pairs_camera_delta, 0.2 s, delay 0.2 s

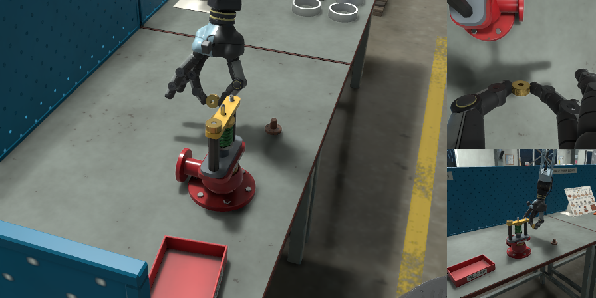R -25 -121 1427, -12 92 37, -92 -24 30, 25, tips 0 -26 175, 30 98 175, 0 22 177, -30 100 174. Camera 881, 1 -79 -61

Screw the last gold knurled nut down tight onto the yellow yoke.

position x=+10 y=-33 z=-47 rotation rx=-16.6 ry=-4.7 rz=+4.6 grip=-15 thumb thumb_x=+0 thumb_y=+21 thumb_z=-8 index index_x=+0 index_y=-3 index_z=+2 middle middle_x=+0 middle_y=-32 middle_z=-15 ring ring_x=+0 ring_y=-3 ring_z=+2
